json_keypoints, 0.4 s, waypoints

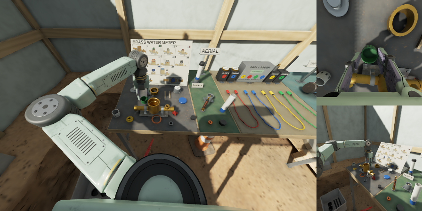R 708 117 41, 0 0 -100, 14 -99 0, 45. Camera 233 3 521, 65 3 -76, 4 -100 0
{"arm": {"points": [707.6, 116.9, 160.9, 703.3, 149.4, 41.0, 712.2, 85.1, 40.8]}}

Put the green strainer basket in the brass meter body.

{"arm": {"points": [679.9, 93.6, 249.1, 675.6, 125.3, 129.2, 684.3, 62.3, 129.1]}}
